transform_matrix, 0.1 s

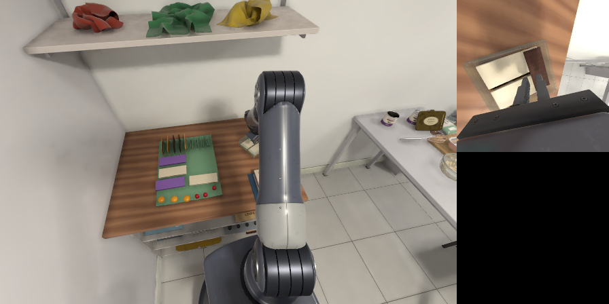R 616 -203 50, 27 -34 -90, 37 -82 42, 16. Base. Head -16 50. Camera 16 132 741, 62 -17 -77, -27 -96 0
matrix: 0.886 0.374 0.273 0.616 0.452 -0.825 -0.340 -0.203 0.099 0.425 -0.900 0.050; gripper: 0.016
base: 0.000 0.000 0.000
head: -0.271 0.871

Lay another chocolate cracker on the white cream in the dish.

matrix: 0.902 0.345 0.260 0.621 0.418 -0.849 -0.324 -0.179 0.109 0.401 -0.910 0.073
head: -0.270 0.871
